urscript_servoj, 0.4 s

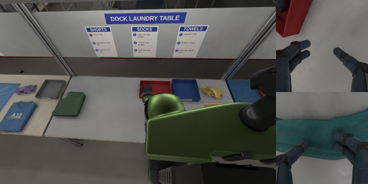R joints -40 16 56 30 -100 47, 357 86 29, -1 0 -100, 99 -15 -1, 46, tips 0 -32 145, 12 30 146, -12 31 147. L joints 11 3 86 6 -104 20, 498 308 94, 35 20 -91, -79 -46 -41, 47, tips 0 32 146, 12 -31 147, -12 -32 146. Torso joints 801. Base. Camera -112 280 1248, 55 9 -83, 8 -100 -5
servoj([-0.7063, 0.2821, 0.9752, 0.5191, -1.7373, 0.8182]) # right
rq_move(163) # right
set_thumb([0.000, -0.032, 0.145]) # right
set_index([0.012, 0.030, 0.146]) # right
set_middle([-0.012, 0.031, 0.147]) # right
servoj([0.1838, 0.0534, 1.5005, 0.0976, -1.8110, 0.3539]) # left
rq_move(161) # left
set_thumb([0.000, 0.032, 0.146]) # left
set_index([0.012, -0.031, 0.147]) # left
set_middle([-0.012, -0.032, 0.146]) # left
set_torso([0.801])
set_base([0.000, 0.000, 0.0000])

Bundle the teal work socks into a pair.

servoj([-0.6982, 0.2701, 0.9812, 0.5172, -1.7223, 0.8221]) # right
rq_move(162) # right
set_index([0.012, 0.031, 0.146]) # right
servoj([0.1838, 0.0531, 1.5036, 0.0979, -1.8138, 0.3545]) # left
rq_move(160) # left
set_index([0.012, -0.032, 0.147]) # left
set_middle([-0.012, -0.032, 0.147]) # left
set_base([0.000, 0.000, -0.0002])
